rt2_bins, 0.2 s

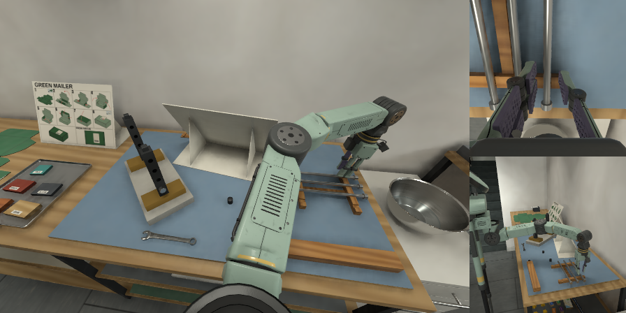R 739 -397 72, 1 10 -99, 100 -8 0, 30. Base. Camera 240 3 560, 75 3 -66, 3 -100 0

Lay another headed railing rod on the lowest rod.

0 128 138 116 128 128 127 192 128 128 128
